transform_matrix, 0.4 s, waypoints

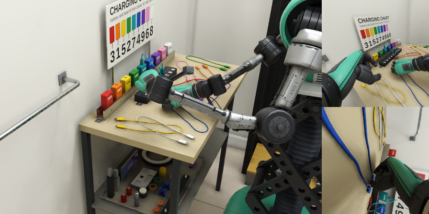R 488 123 11, 67 -44 -60, 56 83 1, 13, tips 14 28 124, 15 67 125, 6 44 74, -10 40 66, -21 39 59. L 458 302 164, 7 -61 -79, -79 45 -42, 14, tips 15 -26 125, 15 -67 125, 6 -44 75, -10 -40 66, -22 -39 59. Base. Camera 1 1328 744, 34 -80 -50, -91 -42 4
right matrix: -0.493 0.561 0.665 0.488 0.347 0.828 -0.440 0.123 -0.798 0.014 -0.603 0.011; gripper: 0.013; thumb: 0.014 0.028 0.124; index: 0.015 0.067 0.125; middle: 0.006 0.044 0.074; ring: -0.010 0.040 0.066; little: -0.021 0.039 0.059
left matrix: -0.609 -0.790 0.066 0.458 -0.649 0.450 -0.614 0.302 0.455 -0.417 -0.787 0.164; gripper: 0.014; thumb: 0.015 -0.026 0.125; index: 0.015 -0.067 0.125; middle: 0.006 -0.044 0.075; ring: -0.010 -0.040 0.066; little: -0.022 -0.039 0.059
base: 0.000 0.000 0.000

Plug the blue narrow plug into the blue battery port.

right matrix: -0.501 0.560 0.659 0.488 0.344 0.828 -0.442 0.122 -0.794 0.005 -0.608 0.006; gripper: 0.000; thumb: 0.015 0.033 0.124; index: 0.016 0.059 0.125; ring: -0.010 0.040 0.065
left matrix: -0.609 -0.790 0.065 0.458 -0.649 0.450 -0.614 0.303 0.456 -0.416 -0.787 0.163; thumb: 0.015 -0.026 0.124; middle: 0.006 -0.043 0.074; little: -0.021 -0.039 0.059
